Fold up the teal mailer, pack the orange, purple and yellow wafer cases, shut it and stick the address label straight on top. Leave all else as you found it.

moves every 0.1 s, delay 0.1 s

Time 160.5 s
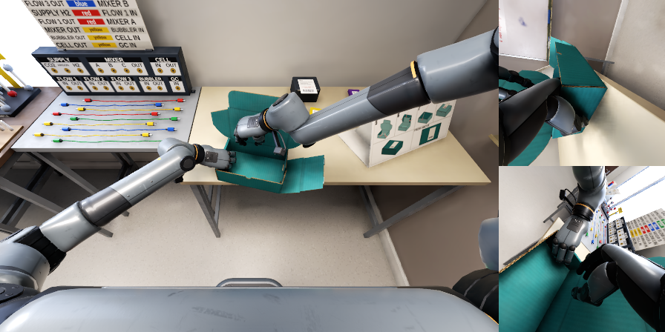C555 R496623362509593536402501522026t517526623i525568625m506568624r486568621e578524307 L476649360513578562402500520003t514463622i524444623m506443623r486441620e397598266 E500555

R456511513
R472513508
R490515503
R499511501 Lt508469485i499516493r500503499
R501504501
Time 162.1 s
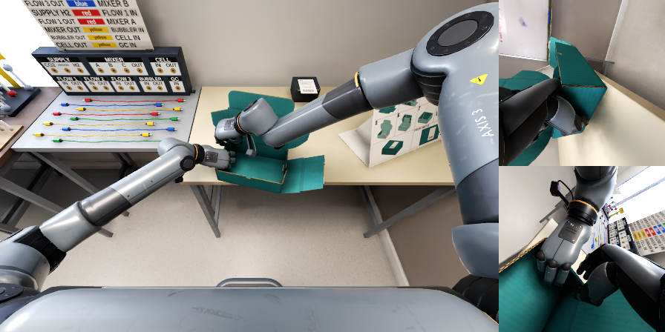C555 R484629365508593536402500522026t517526623i525568625m506568624r486568621e568531311 L476649360513578562402500520003t514463622i524444623m506443623r486442620e397598266 E500555

R502506500 Lt506479492i499510496m500504499r500501500
R502506501 Lt506482494i499508497
R501505501 Lt505484494i499507497m500503499
Lt505485495i499506498m500502500
Lt504486496
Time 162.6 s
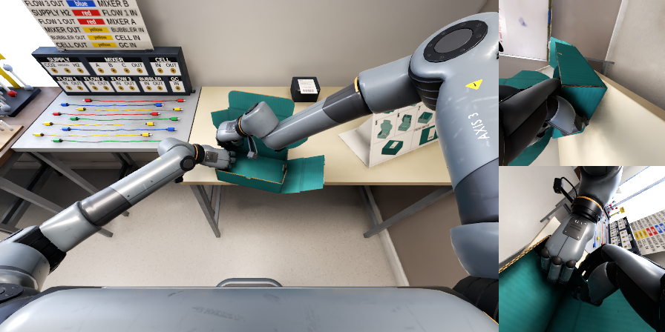C555 R485632365508593536402500522026t517526623i525568625m506568624r486568621e569534312 L476649360513578562402500520004t515464623i524444623m506442623r486441620e397598266 E500555

Lt504487496i500505498
Lt504488496
R500503501
R500506501 Lt504489496
R500508501 Lt504489497i500504499r500501500
R500509500
R500510500i500504501
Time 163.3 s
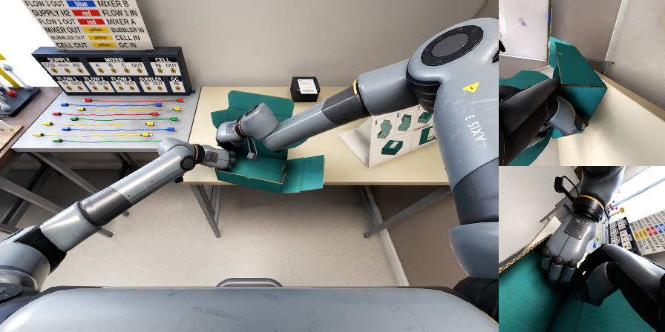C555 R484632365508593537402500522024t517526623i525565624m506568624r486568621e569535312 L476649360513578561402500520005t515464623i524443623m506442624r486441620e397598266 E500555

R500509501i501506501
R500508501i501507501
R500509501i501508502m500501501
R500509501i501509502
R500510501i501509502
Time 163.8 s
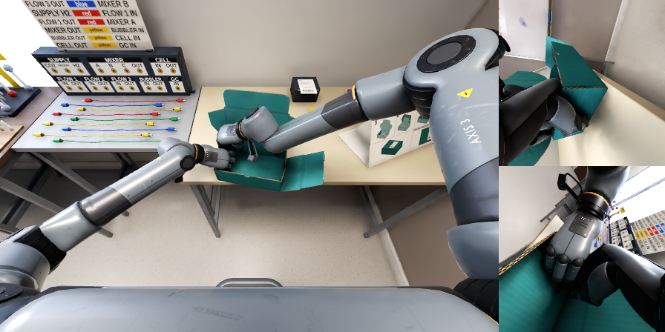C555 R484635365507593537402499522024t517525623i525565624m506568624r486568621e570538312 L476649361513578561402500520006t515465623i524444623m506443623r486442620e397598266 E500555

R500511501
Ri501508501
R500511501i501509501
Lt502487496m500499500r500499500
hold
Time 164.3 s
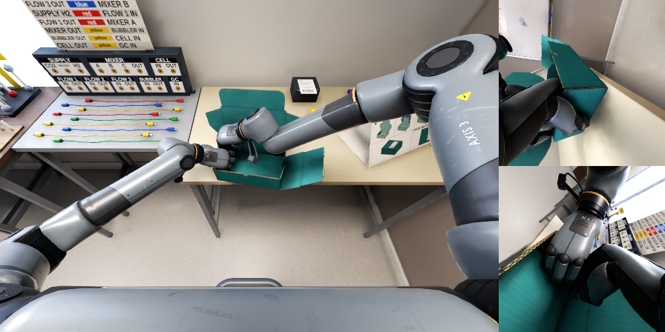C555 R484635365506593537402498522025t517525623i525566624m506568625r486568621e570539313 L476649361513578562402501520006t516466624i524444623m506443623r486442620e397598267 E500555

hold
R500502501499500499500i501509502
R501501500499501498500
R500498500
R499494500
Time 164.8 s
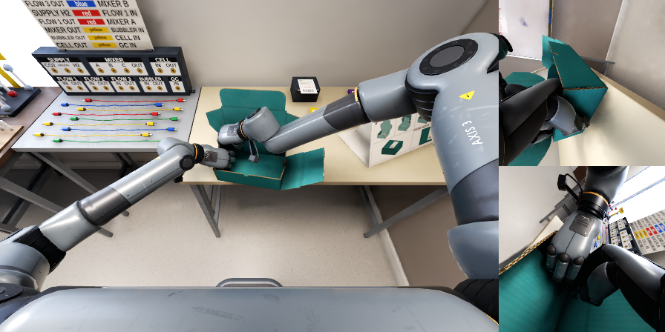C555 R485635365507593536402499522027t517525623i525569625m506568625r486568621e571538312 L476649360513578561402501520006t515466623i524444623m506442623r486441620e397597266 E500555

R498490500499500499500i501506500
R499491500
R499495500 Lt503489497i500503499m500502500
Ri500503500
R500500501i500499500
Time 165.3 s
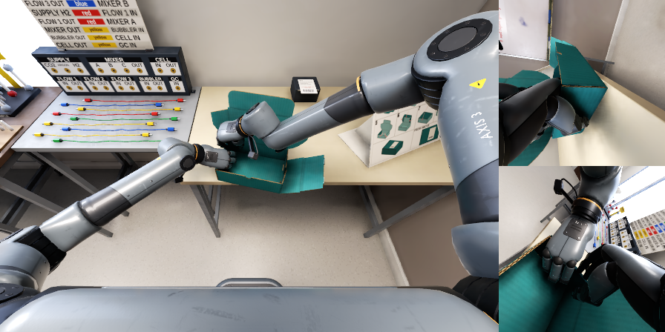C555 R485631364508593536402500522029t517525623i526574625m506568625r486568621e570533311 L476649360513578561402501520005t515464623i524443623m506442624r486441620e397598266 E500555

Ri500495499
R500501501500499501500t500499500m500501500r500501500
R500501501501497507500
R501501502503495514500t500498500m500502500r500502500
R503502503504494516500
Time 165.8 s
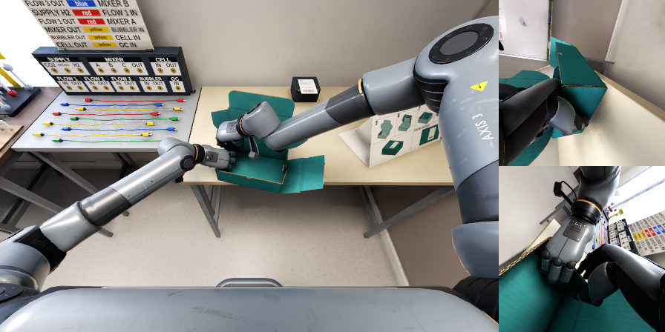C555 R485631364501593537402493519028t517525623i526570624m506569625r485569621e579542310 L476649360513578561402501520005t515464623i524443623m506442624r486441620e398598266 E500555

R505503504505494516500i500501500
R503504503504495512500t500499500r500501500
R502506503502497508500
R500506502
R501508501
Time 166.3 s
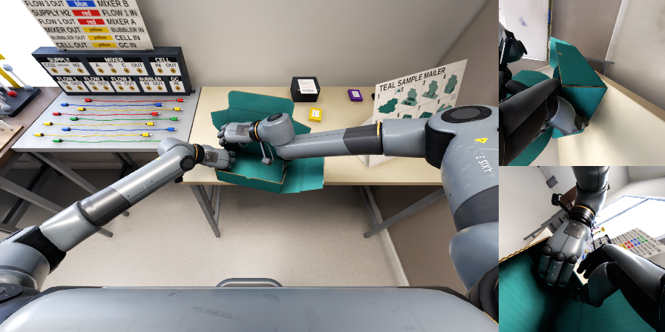C555 R485632365479588541404472510031t517523623i526571624m506570625r485571621e589561304 L476649360513578561402500520005t515464623i524443623m506442624r486441620e397598266 E500555

hold
hold
hold
R499504501
R500505501
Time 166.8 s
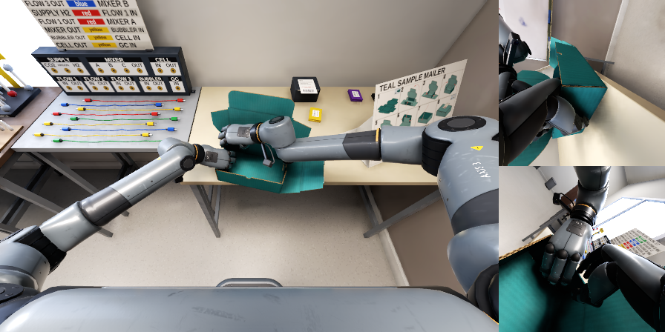C555 R485633365477588542405471510031t517523623i526571624m506570625r485571621e589564303 L476649360513578561402500520005t515464623i524443623m506442624r486441620e397598266 E500555

R500506501
Ri500499501
hold
R500506501500500499500
R500507501
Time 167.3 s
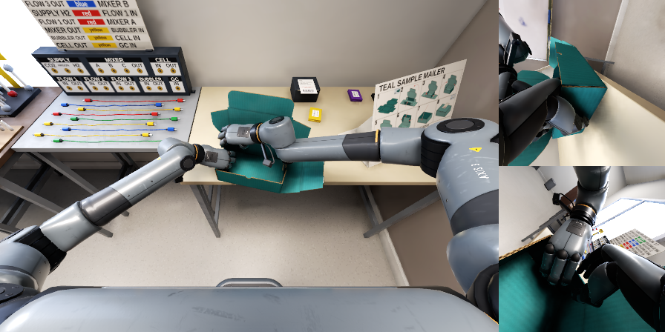C555 R485633366477588542405470510031t517523623i526570625m506570625r485571621e589565303 L476649360513578561402500520005t515464623i524443623m506442624r486441620e397598266 E500555

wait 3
L500505500t502492498m500502499r500500501
Ri500501500 Lt501497500i500501500m500501500r500500501
L500504500t500501500i500499500m500499500r500499500
Lt500501500i500498500m500498500
L499503500t500499499i500499500m500501500r500500499
L499502500t500499499m500499500r500499500
Lt500502500i500495501m500496500r500496500
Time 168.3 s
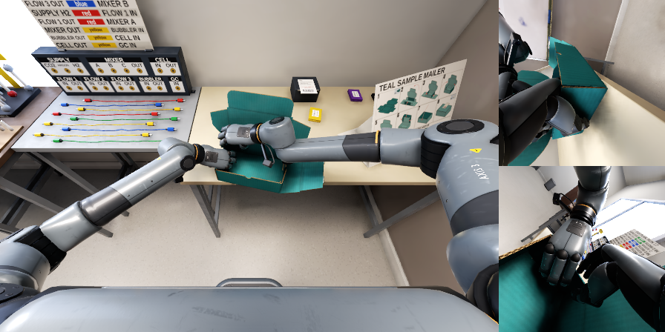C555 R485633365476588542405470509031t517523623i526571625m506570625r485571621e589565303 L476649360513578561402500520008t514466623i524443623m506441624r486440620e397598266 E500555

Lt501504500i501493501m500495500
Lt501504500i501493501r500498500
Lt500502500i501493501
hold
hold
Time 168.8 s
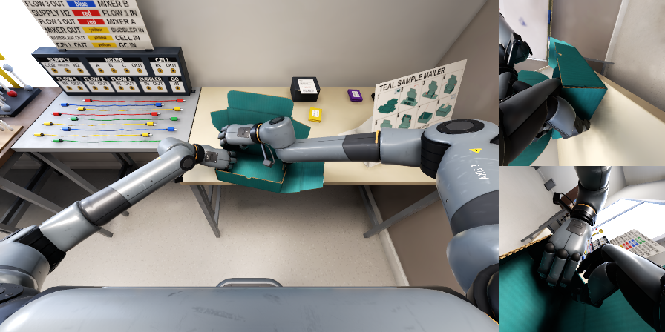C555 R485633366476588542405470509031t517523623i526571625m506570625r485571621e589565303 L476649360513578561402500520017t515470623i525438623m506436624r486437620e397597266 E500555

Li500495501
hold
R500510501
R500512501
R501513500i500499500
R501514500 Li500497501
hold
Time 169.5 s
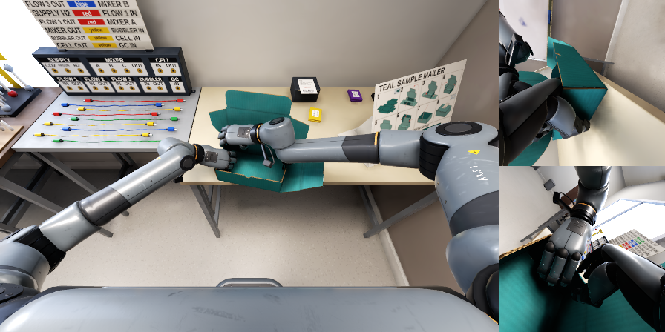C555 R485633366476587542405469509032t517523623i526572625m506570625r485571621e589566303 L476649360513578561402500520017t515470623i525437623m506436624r486437620e397597266 E500555

R500515500i500497500
Li500498502
hold
Ri500496500
R500516500
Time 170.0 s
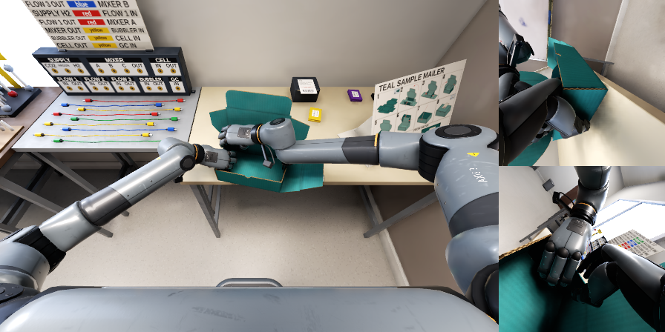C555 R485634366475587543406468510032t517523623i526572624m506570625r485571621e589567303 L476649360513578561402500520017t515470623i525438624m506436624r486437620e397597267 E500555

hold
Ri500496500 Li500497500
Ri500495500
hold
hold
R501513500
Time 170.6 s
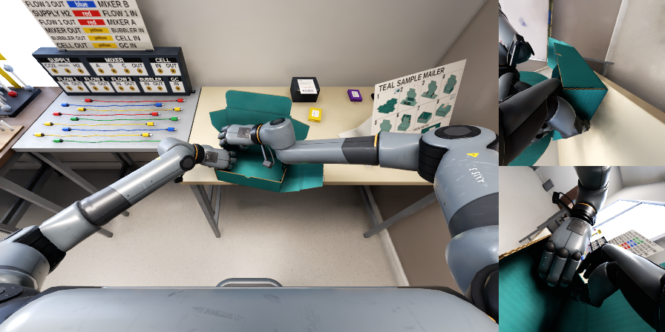C555 R484633366475587543406468509032t517523623i526571624m506570625r485571621e589568302 L476649360513578561402500520017t515470623i525437624m506436624r486437620e397597267 E500555

R501510500498500496500i500495500
R501508500
R501505500
R501503499499500497500
R501500499
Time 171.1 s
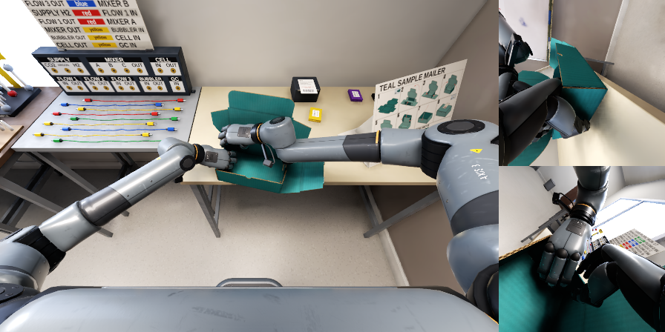C555 R485633365477588541405470510031t517523623i526570625m506570625r485571621e590564303 L476649360513578561402501520017t515470623i525437624m506436624r486437620e397597266 E500555

R503497498
R507494497
R514492495499500498500i500501500
R521490493499501497500i500503500
R532489490499503495500i500504500 Li500499500
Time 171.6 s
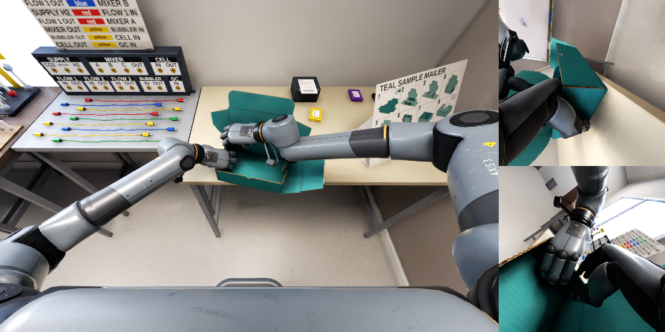C555 R490630363479589541404473510030t517523623i525567625m506570625r485571621e594557302 L476649360513578561402501520017t515470623i525437624m506436624r486437620e397597266 E500555

R540489487498504494500
R544489486498505493500
R542490488498505493500
R526494492 Li500499501
hold
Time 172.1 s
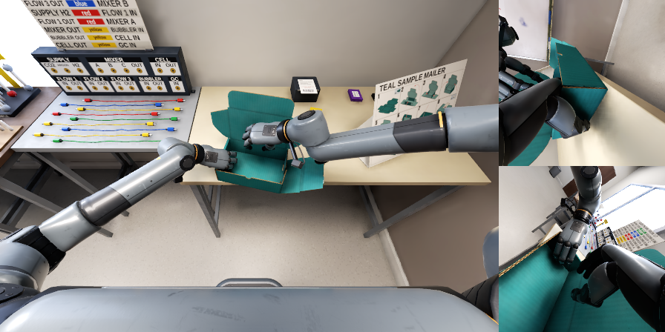C555 R511624356492591540403484518031t517523623i526571624m506570625r485571621e605541294 L476649360513578561402501520017t515470623i525437623m506436624r486437620e397597266 E500555

R500501501499500499500 Li500499501
hold
hold
L500501505497500501500t502499500i500499501r500500501
L500500509494501502500t503496499m500501500r500502501
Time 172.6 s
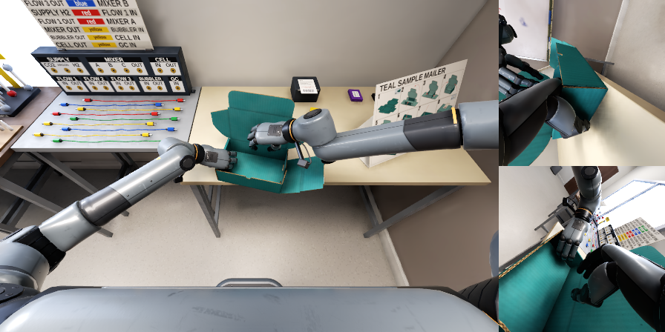C555 R512624356493592539403485519031t517523623i526571625m506571625r485571621e604540294 L476649360513579560402501520017t515470623i525437624m506436624r486437620e398597267 E500555

L500498511492502502500t503487497i500504499m500503499
L500498510493501502500t503479493i499510497m500506498
L501498506496501501500t502479492i499512496m500507498
L501498501t501489497i499507498m500504499r500504498
L500498500t501491497i500506498
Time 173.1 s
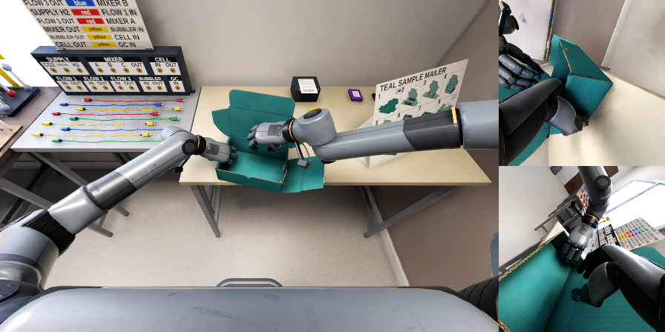C555 R512624356493592539403485519031t517523623i526571625m506571625r485571621e604540293 L476648363512585551403500523005t517461621i525440624m506439624r486438621e400595273 E500555

Lt502488495i499507497m500505498
Lt503477490i499513495m500508497r500504499
R503500500499500501500t500501500i500499500m500499500r500499500 L499500500500499500500t504474487i499516494m500509496
R518496498494498502500t500504500i500498500m500498500 L497500499500497500500t504473487m500509496r500504499
R535491496489495504500t500502500 L495500497500496500500i499518493m500510496r500505498
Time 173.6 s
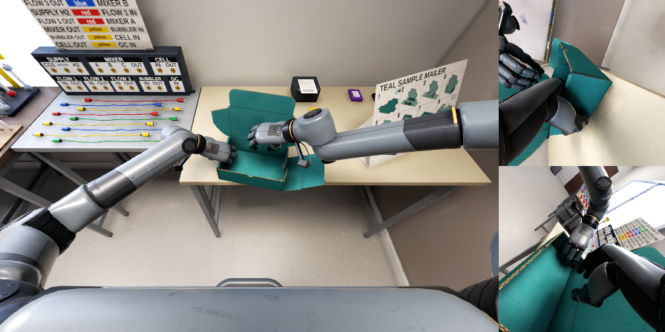C555 R513624355492593537403484518030t517523623i526570624m506570625r485571621e606538292 L476648363512585551402500522004t517460621i525440624m506440624r486440621e400595272 E500555

R543488495487494506500t500504500r500498500 L494500496500495500500
R545489495486494506500t501508498i500495499m500497499r500497500 L493500496500495500500
R545490496486494506500t500501500i500499500m500499500e506487489 L492500497500495500500
R545492498486494506500t500504499i500497499m500497499r500498500e508499490 L492500498500495500500
R547497500489496506500t499497501i500500501m500499500e510508490 L493501497500495500500
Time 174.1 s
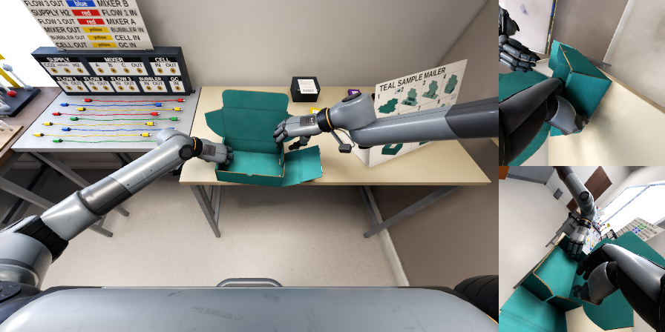C555 R533619353480597516403478513020t517530623i525566624m506567624r486568621e609529286 L472648362507585552401500514003t517460622i525440624m506440624r486440620e397595269 E500555

R549501502492498507500t500501500i500499500e512515489 L494500496500495500500
R549506504496500508500t501506499i500497500m500498500 L493500496500495501500
R549509505500502508500t500499500i500499500m500500501r500499500 L493500497501495501500
R548511507501504508500t500503500i500498500m500499500 L493500497501494500500
R544510507501504508500t499496501i500501500m500501500 L493500497500495499500
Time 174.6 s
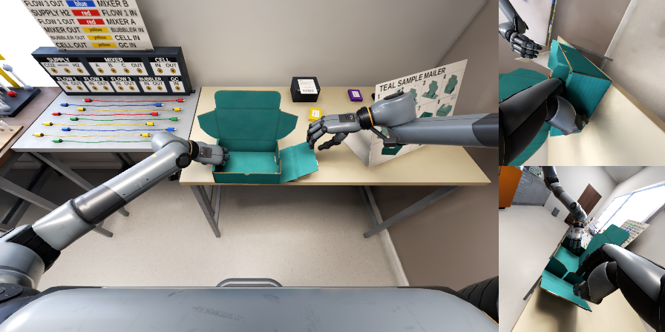C555 R558620354467594505407467513016t517532623i525564624m506565624r486566621e615537281 L468649360502585553400500504003t517460622i525440624m506440624r486440620e395596265 E500555

R527506504 L496500498500497500500
Lr500503499
R500500501500500500500
Rt500499500m500499500 L499500500
hold
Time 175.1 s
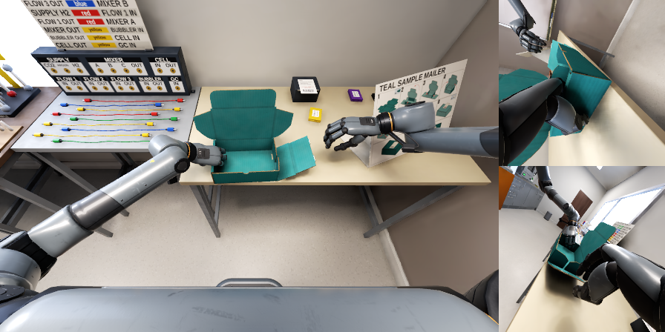C555 R570623356460591507410459515020t517529623i525565624m506566625r486566621e616541280 L467649359499585553400500499003t517460622i525440624m506440624r486440620e395597262 E500555

hold
hold
R499500499
L499500499
hold
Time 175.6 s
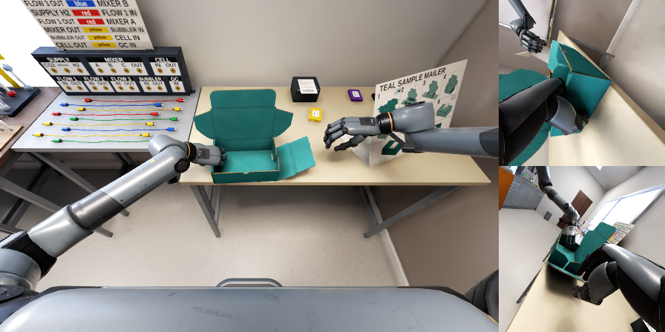C555 R570623356460591507410459515021t516528623i525565624m506565624r486566621e616541280 L466649359499585553400500499003t517460622i525440624m506440624r486440620e395597262 E500555

R500499499
hold
hold
R501511501501508502500
R501523502501515504500
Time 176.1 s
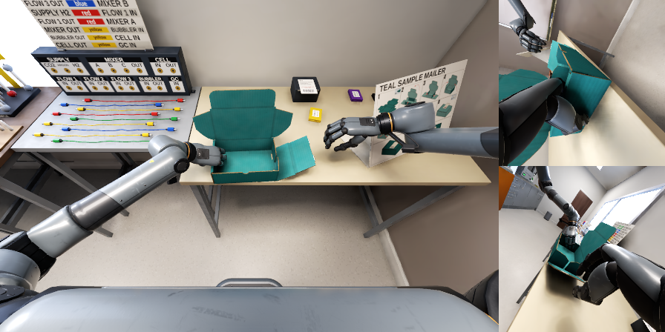C555 R570623356460591508410459516021t516528623i525565624m506565624r486566621e617542279 L466649359499585553400500499003t517460622i525440624m506440624r486440620e395597262 E500555

R500532501502517505500
R497534501502516505500e504518495
R491535499502511505500e500522501
R483532499502504504500e495522507
R476519501502499503500 L500501501
